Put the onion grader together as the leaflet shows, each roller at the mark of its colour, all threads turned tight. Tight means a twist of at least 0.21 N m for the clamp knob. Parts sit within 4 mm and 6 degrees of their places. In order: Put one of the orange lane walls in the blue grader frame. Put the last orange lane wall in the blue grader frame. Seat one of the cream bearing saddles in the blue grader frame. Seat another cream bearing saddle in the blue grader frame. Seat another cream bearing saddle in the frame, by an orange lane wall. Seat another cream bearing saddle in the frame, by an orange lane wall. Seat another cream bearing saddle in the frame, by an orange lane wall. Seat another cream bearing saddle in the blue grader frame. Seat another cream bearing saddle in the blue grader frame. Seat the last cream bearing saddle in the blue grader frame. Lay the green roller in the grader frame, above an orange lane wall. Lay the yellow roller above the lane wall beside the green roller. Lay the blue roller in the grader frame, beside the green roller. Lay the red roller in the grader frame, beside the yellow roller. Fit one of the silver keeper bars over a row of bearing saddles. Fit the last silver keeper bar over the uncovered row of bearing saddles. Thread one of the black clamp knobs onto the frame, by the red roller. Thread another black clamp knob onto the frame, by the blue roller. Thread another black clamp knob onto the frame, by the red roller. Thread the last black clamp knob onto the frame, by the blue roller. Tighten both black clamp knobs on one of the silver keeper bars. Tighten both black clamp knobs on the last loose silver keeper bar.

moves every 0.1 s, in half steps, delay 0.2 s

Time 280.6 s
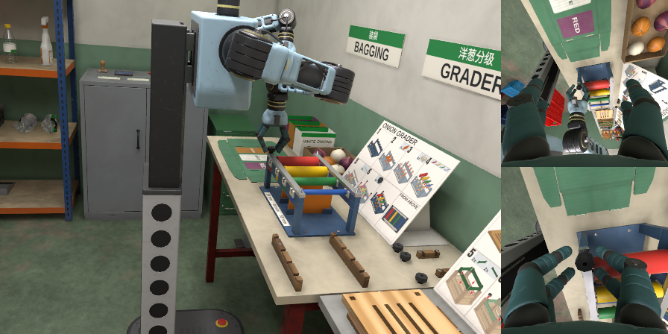C520 R534618611500600500599500510036t519473630i519526632m481526630r481474632e564549541 L540567669500592461600500500112t519566631i519434631m481434631r481566631e467539690

Rt500503500i500497499m500497499r500503499
R496498498i500497499m500497499r500503499
R496484498t500502500m500497500r500502500
R496468498r500502500
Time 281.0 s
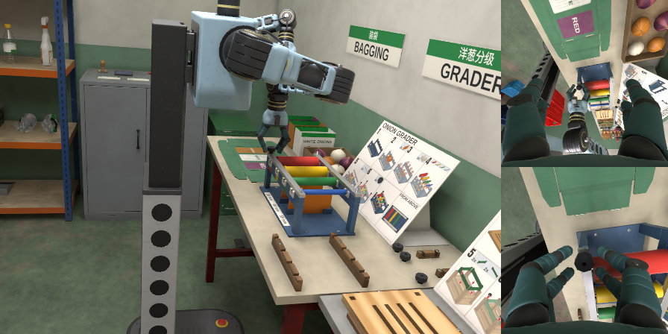C520 R534618611500600500599500510030t519477630i519523632m481523631r481477631e564549541 L541567669500592461600500500112t519566631i519434631m481434631r481566631e467539690

R507454486500494500500t500501500i500498500
R524448471500486500500
R551450442500472500500t500501501m500499500r500501500
R574452415500460500500
